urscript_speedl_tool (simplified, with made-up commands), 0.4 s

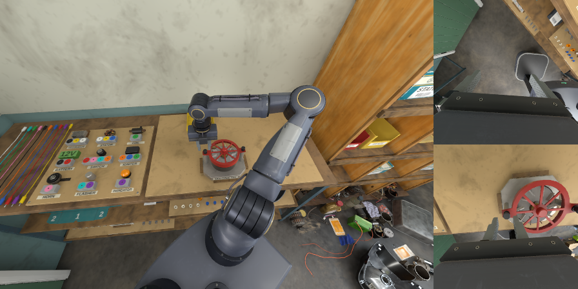R -55 559 419, 0 100 0, 100 0 9, 32. L -564 412 -114, 0 100 0, 73 0 68, 110. Base. Head -43 52. Camera 739, 0 79 61, 100 0 0

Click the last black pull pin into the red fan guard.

right: speedl(in_tool([-0.087, -0.067, -0.176, 0.01, 0.00, 0.00]), a=5)
right: rq_move(87)
left: speedl(in_tool([0.000, -0.001, 0.000, 0.00, 0.00, 0.00]), a=5)
left: rq_move(0)
set_base([0.000, 0.000, 0.000])
set_head([0.00, 0.00])
